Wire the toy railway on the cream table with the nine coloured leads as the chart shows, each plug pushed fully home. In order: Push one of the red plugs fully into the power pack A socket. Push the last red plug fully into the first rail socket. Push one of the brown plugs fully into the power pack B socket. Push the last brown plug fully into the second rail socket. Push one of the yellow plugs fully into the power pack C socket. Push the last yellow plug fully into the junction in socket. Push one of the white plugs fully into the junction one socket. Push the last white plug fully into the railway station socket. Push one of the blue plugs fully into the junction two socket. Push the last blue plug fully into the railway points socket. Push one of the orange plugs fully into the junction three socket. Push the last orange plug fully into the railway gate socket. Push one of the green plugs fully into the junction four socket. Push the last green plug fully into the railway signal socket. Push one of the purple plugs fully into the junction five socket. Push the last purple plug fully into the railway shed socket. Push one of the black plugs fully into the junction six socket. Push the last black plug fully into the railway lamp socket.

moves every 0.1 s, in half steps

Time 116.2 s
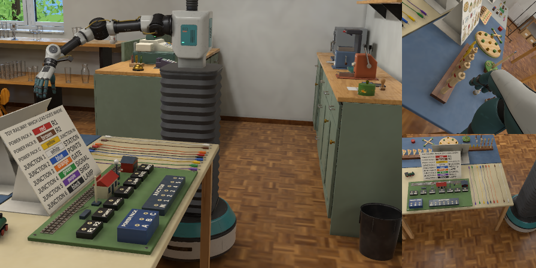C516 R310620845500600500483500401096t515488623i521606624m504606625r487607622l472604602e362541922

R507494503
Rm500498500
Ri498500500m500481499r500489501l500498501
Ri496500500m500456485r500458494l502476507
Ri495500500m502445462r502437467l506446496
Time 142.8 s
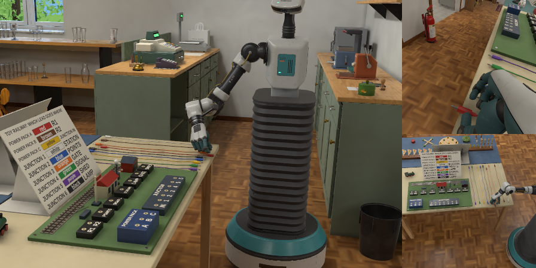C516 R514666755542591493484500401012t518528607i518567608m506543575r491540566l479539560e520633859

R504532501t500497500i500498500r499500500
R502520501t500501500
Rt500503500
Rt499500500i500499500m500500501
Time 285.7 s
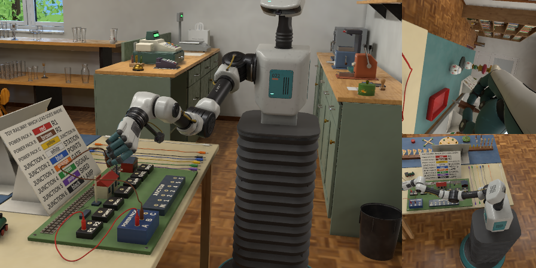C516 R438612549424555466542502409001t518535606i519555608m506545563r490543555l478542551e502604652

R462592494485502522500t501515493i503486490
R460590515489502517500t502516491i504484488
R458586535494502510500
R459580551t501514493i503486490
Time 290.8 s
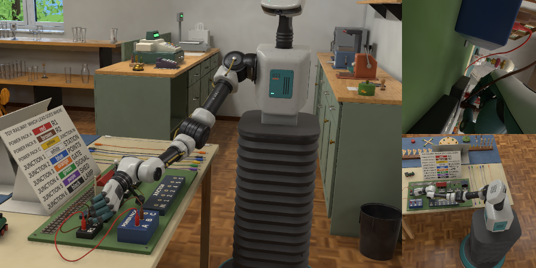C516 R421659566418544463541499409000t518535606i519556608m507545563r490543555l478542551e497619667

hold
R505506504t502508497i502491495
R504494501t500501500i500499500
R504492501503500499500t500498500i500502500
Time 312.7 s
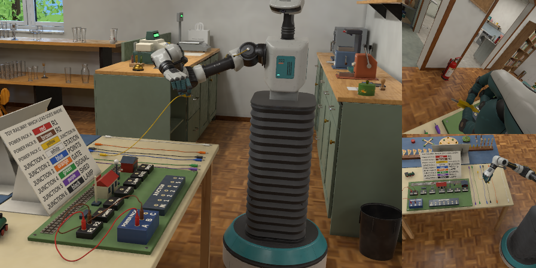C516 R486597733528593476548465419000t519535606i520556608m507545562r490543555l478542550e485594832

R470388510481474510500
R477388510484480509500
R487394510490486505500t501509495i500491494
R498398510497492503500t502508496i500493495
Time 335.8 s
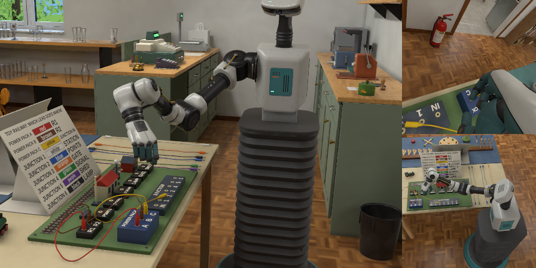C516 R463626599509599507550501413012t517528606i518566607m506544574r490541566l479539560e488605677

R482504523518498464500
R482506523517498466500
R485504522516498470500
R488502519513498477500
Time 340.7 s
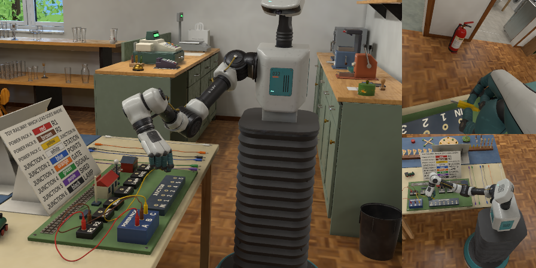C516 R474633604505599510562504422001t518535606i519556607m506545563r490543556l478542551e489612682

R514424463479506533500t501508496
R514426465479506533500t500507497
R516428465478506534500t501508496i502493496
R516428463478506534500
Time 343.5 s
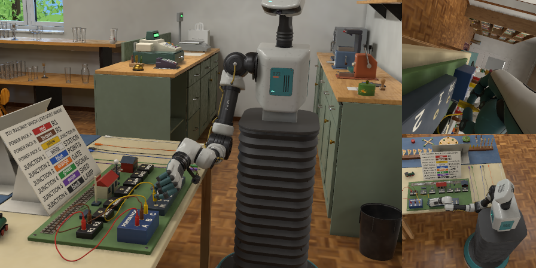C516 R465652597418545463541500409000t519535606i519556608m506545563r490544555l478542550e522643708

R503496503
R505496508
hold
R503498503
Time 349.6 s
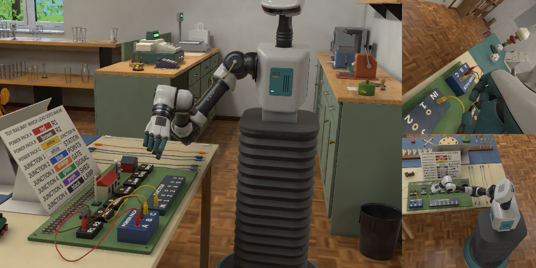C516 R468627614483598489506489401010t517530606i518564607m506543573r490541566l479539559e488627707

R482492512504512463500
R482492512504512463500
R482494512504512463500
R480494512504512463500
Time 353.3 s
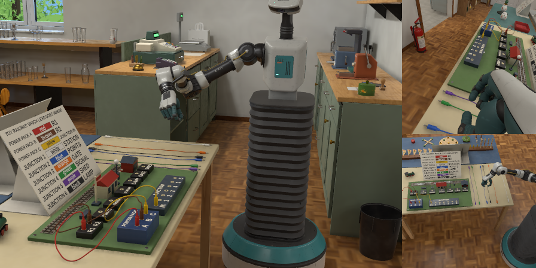C516 R482626741543590492482500402010t517529607i518564608m506543574r490541566l479539560e489605839

B428500499
B431500499
B434499500
B438499500
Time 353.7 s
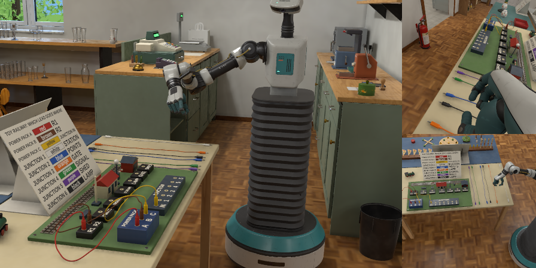C516 R488625769543590492482500402010t517529607i518564608m506543574r490541566l479539560e495605867

B444499500
B448500499
B454500500
B459500500
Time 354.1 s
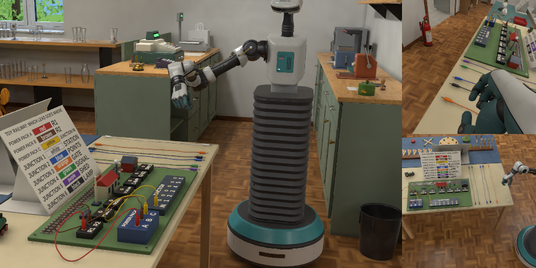C516 R491626787543590492481500402010t517529607i518564608m506543574r490541566l479539560e499605888

B466500500
B471500500
B478500500
B484500500
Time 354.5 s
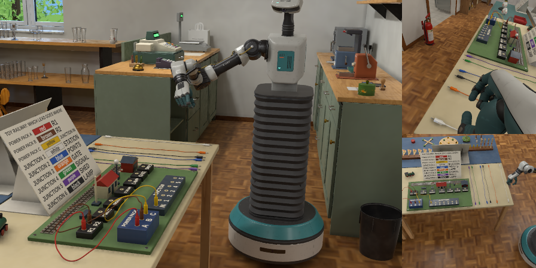C516 R494625800543590492482500402010t517529607i518564608m506543574r490541566l479539560e502605900

B492500500
hold
hold
R511520494
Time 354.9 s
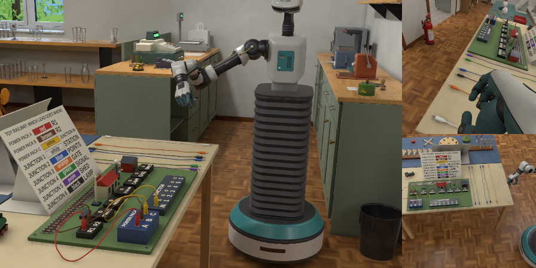C516 R494626801543590492481500402010t517529607i518564608m506543574r490541566l479539560e502605902

R520542493
R531566491499502502500
R537580488499504502500
R542592486
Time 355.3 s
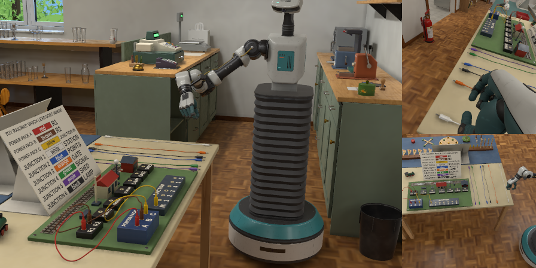C516 R500641799542590492480500402010t517529607i518564608m506543574r490541566l479539560e508614901

R543598484499502502500
R543598484499502502500
R542594486499504502500
R532584489
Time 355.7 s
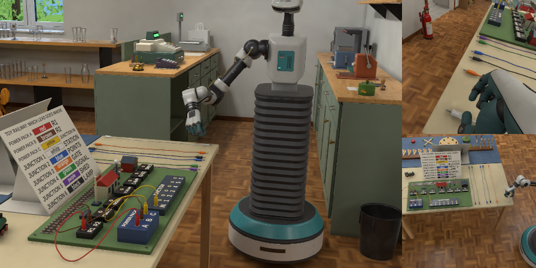C516 R507659796542590491479500402010t517529607i518564608m506543574r490541566l479539560e520627898

R522570493
R510552497
R504536500
R502516501
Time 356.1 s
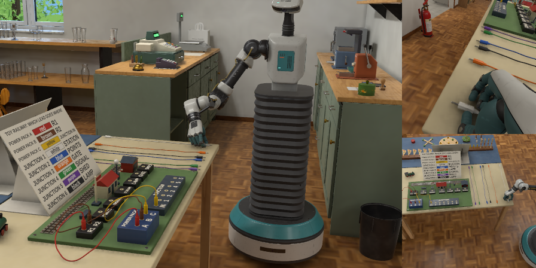C516 R510671794542590490478500402009t518530606i518564608m506543574r490541566l479539560e527632896

R501504503
hold
R501502503502500501500t499499500
hold
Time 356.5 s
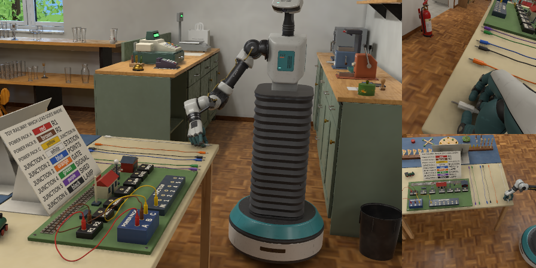C516 R510671794541591491478500402009t518530606i518564607m506543574r490541566l479539560e527632896

Rt499499501i499501500
Rt499504501i500496501
hold
R503500503i501495500
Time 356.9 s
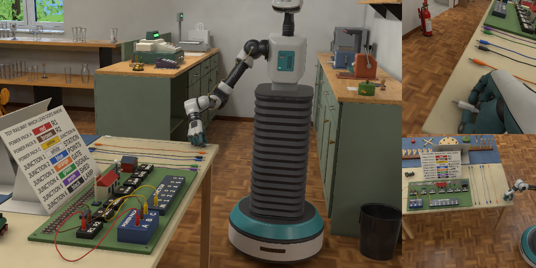C516 R510671794541591491478500402005t518532606i518561608m506543574r490541566l479539560e527632896

Rt500503500i501495500
R502498501i501495500
R502498501t499502500i500495500
Rt500499499i500499499
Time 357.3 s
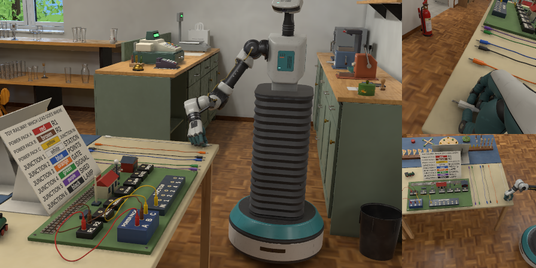C516 R510671794541591491478500402002t518533607i519557608m506543574r490541566l479539560e527632896

Rt500502498i500498498m500500498r500500498l500501498
Rt500503498i500497498m500500497r500500497l501500497
Rm500500497l501500497
Rt500504499i501496499m500500497r500500497l501501497
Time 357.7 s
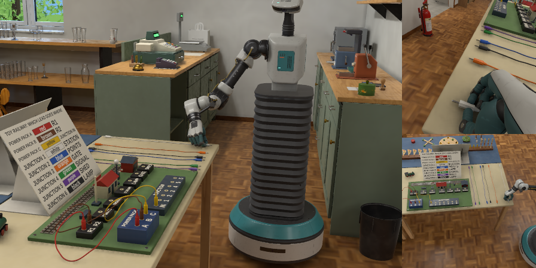C516 R510671794541591491478500402001t518534605i519557607m507543571r490540563l479539557e527632896

Rm500500497r500500497l501500497
Ri501495499m500500497l500500498
R502494501t500506498i501494498m500500497r500500497l500500498
R502474501t501511495i502489494m500500497
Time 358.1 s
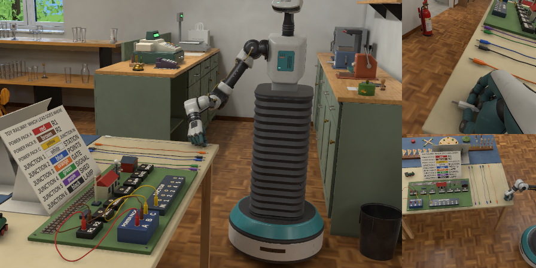C516 R510671795541591491478500402000t518534606i519556608m507543568r491540560l479540554e527632896

R501446503497498501500t501514493i502487492m500500497r499501498l500501498
R495416502494492504500t501510495i500491495m500500497r499501498l500501498
R490400505492484505500t501507496i498493496r500501498
R483388504486476509500t502508496i500493496m500501498r500501498l500501499
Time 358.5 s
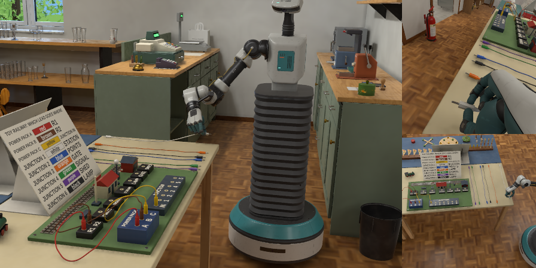C516 R508654795539591490485496401000t517535606i519555608m507544564r490541557l479541552e521627898

R478386507481472510500l500501499
R478388507480468512500t502510495i502491495m500501499r500501499
R478388507480468512500t502512494i502490494r500501499
R478388507480468512500t502511494i502491494
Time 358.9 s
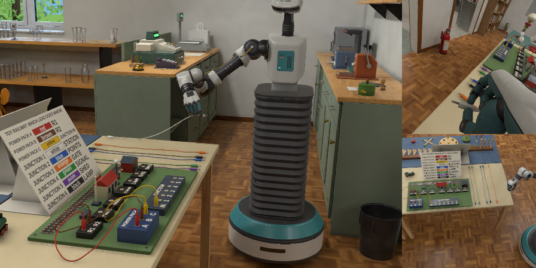C516 R503632796534593485508481402000t518535606i519555608m507545563r490542556l478542551e508614900

R477390508480468512500t502512494i502490494
R477392508479468511500t501507496i501494496
R477392508479468511500
R477390508480468512500
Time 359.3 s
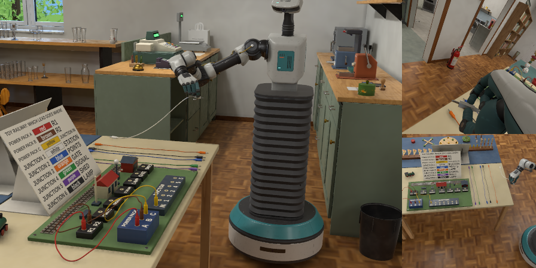C516 R498611797530593479532469410000t518535606i519556607m507545563r490543556l478542551e500601899

R478388507480468512500
R478390507480468512500t501507497
R479388509480468512500
R483388511485474511500
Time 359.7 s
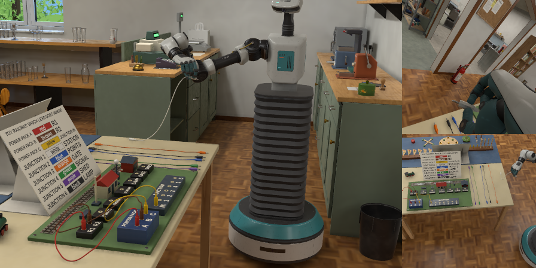C516 R492588798527592472554462425000t518535606i519556607m507545563r490543556l478542551e498593890

R489390511488480508500
R499396515494488504500
R506402517497494501500
R513416522
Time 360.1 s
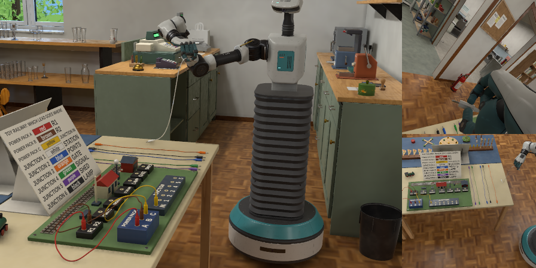C516 R492568801527592471560460431001t518535606i519556607m507545563r490543556l478542551e499584880

R516428525
R520438527
R520442525
R524454520
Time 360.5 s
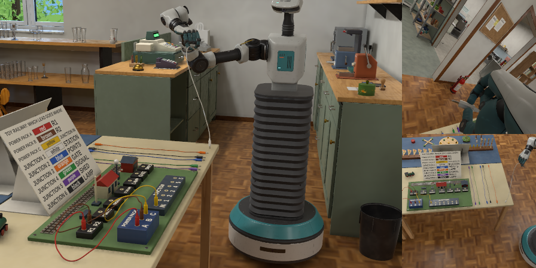C516 R495557806527592471560460430001t518535606i519556607m507545563r490543556l478542551e498579879

R528464515
R530474512
R532476510
R533478509
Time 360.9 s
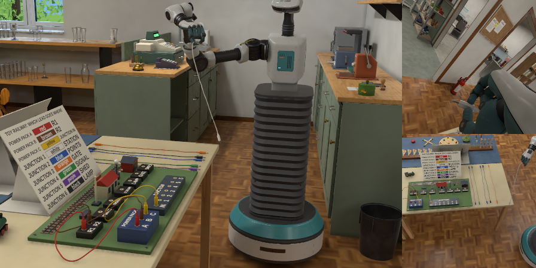C516 R500552807527592471560460430001t518535606i519556607m507545563r490543556l478542551e498578880

R533480509
R533478509
R533478509
R533478509
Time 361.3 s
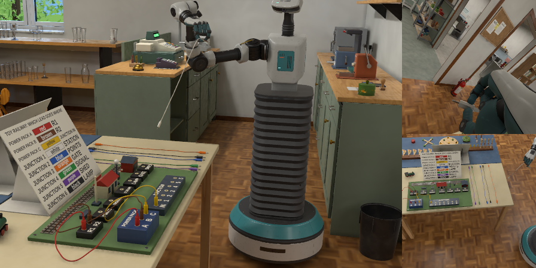C516 R507548809527592471560460430001t518535606i519556607m507545563r490543556l478542551e498577880

R533478509
R533478509
R535478509
R533480509
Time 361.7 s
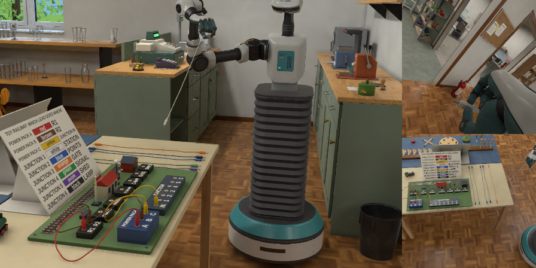C516 R513544810527592471560460430001t518535606i519556607m507545563r490543556l478542551e498577879

R531480508
R519486505
R509492504
hold
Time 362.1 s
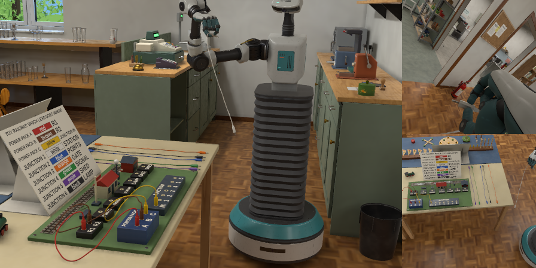C516 R516543811527592471560460430001t518535606i519556607m507545563r490543556l478542551e498577877

hold
hold
hold
R506496502
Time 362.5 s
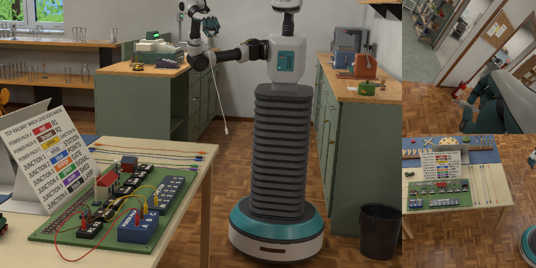C516 R516543811527592471560460430001t518535606i519556607m507545563r490543556l478542551e498577878

hold
hold
hold
hold
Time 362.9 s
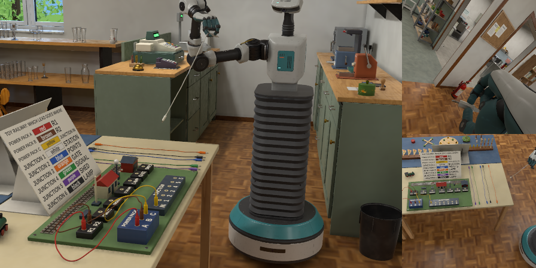C516 R516543811527592471560460430001t518535606i519556607m507545563r490543556l478542551e498577878

hold
hold
hold
hold
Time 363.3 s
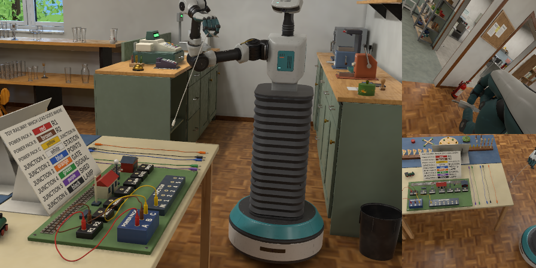C516 R516543811527592471560460430001t518535606i519556607m507545563r490543556l478542551e498577878

hold
hold
hold
hold
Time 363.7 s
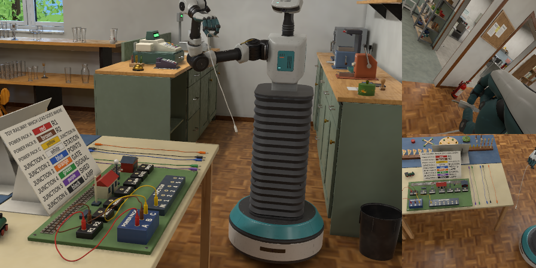C516 R516543811527592471560460430001t518535606i519556607m507545563r490543556l478542551e498577878

hold
hold
hold
hold
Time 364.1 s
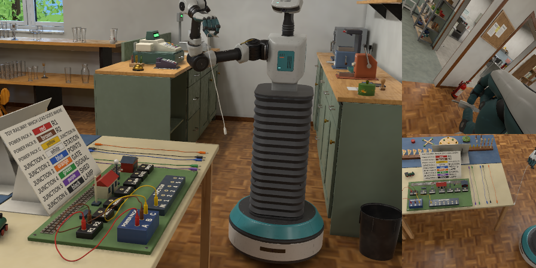C516 R516543811527592471560460430001t518535606i519556607m507545563r490543556l478542551e498577878

hold
hold
hold
hold
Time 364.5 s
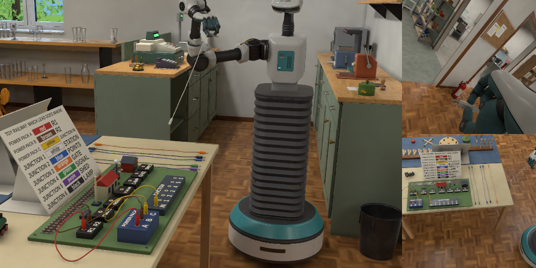C516 R516543811527592471560460430001t518535606i519556607m507545563r490543556l478542551e498577878

hold
hold
hold
hold
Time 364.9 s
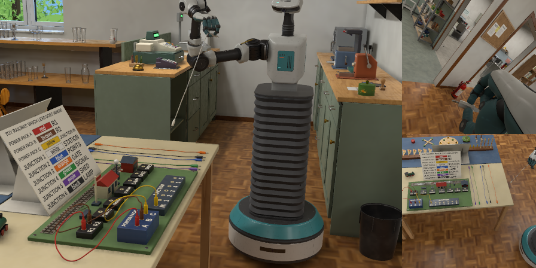C516 R516543811527592471560460430001t518535606i519556607m507545563r490543556l478542551e498577878

hold
hold
hold
hold
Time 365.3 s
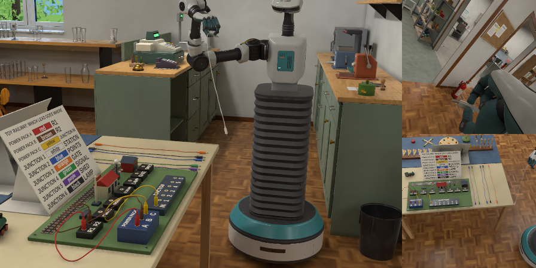C516 R516543811527592471560460430001t518535606i519556607m507545563r490543556l478542551e498577878

hold
hold
hold
hold
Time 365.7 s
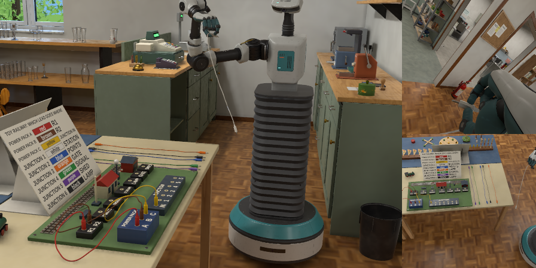C516 R516543811527592471560460430001t518535606i519556607m507545563r490543556l478542551e498577878

hold
hold
hold
hold
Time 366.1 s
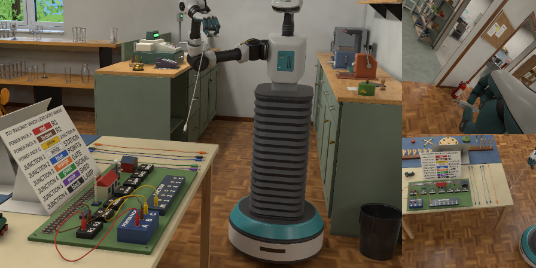C516 R516543811527592471560460430001t518535606i519556607m507545563r490543556l478542551e498577878

hold
hold
hold
hold
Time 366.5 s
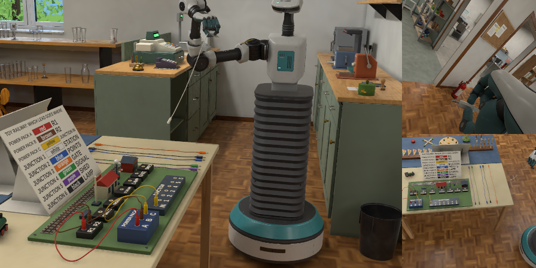C516 R516543811527592471560460430001t518535606i519556607m507545563r490543556l478542551e498577878

hold
hold
hold
hold
